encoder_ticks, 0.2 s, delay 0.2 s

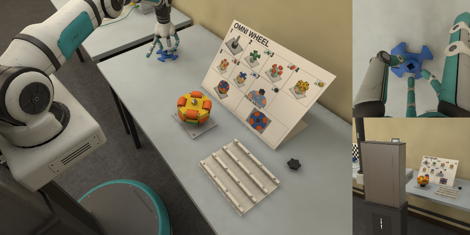R joints -25 76 41 0 62 103, 721 312 37, 0 0 -100, 21 -98 0, 50, tips 0 -33 146, 112 -36 130, 19 27 147, -19 26 146, -109 -35 132. Torso joints 732. Base. Camera 91 -487 711, 40 49 -77, 73 -68 -5
1761,2917,2518,2047,2756,3218,50,0,-33,146,112,-36,130,19,27,147,-19,26,146,-109,-35,132,732,0,0,2048

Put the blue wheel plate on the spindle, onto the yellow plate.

1761,2936,2508,2049,2746,3219,50,0,-33,146,113,-37,128,19,27,147,-19,26,146,-113,-36,129,732,0,0,2048
